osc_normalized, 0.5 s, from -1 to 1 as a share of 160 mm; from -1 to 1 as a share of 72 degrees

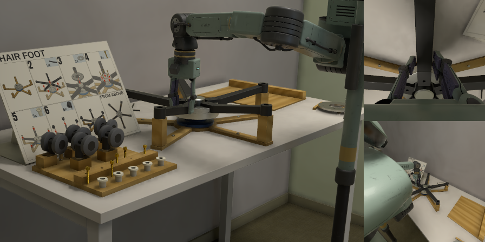R 570 295 86, 0 1 -100, 95 30 0, 41. Base. Camera -555 1611 513, 63 -73 -26, -75 -66 3

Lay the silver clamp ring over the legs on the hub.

[0.000, 0.000, 0.087, 0.000, 0.000, 0.004, 0.20, 0.000, 0.000, 0.000]
